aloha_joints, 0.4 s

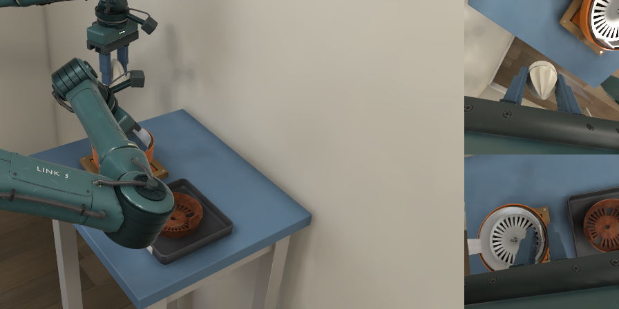R joints 63 26 -77 114 -146 94 76, 478 -51 99, 56 1 -83, 5 -100 2, 18. L joints 75 27 -66 79 -107 104 158, 539 150 142, 0 -1 -100, -93 -36 1, 41. Torso joints 425. Base. Camera 9 -870 755, 54 61 -58, 79 -61 9
[1.305, 0.470, -1.145, 1.381, -1.861, 1.810, 2.760, 0.37, 1.105, 0.447, -1.344, 1.990, -2.546, 1.645, 1.329, 0.16, 0.425, 0.000, 0.000, 0.000]

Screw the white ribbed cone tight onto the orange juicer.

[1.305, 0.468, -1.145, 1.381, -1.861, 1.810, 2.762, 0.28, 1.135, 0.447, -1.312, 2.041, -2.502, 1.709, 1.338, 0.16, 0.426, 0.000, 0.000, 0.000]
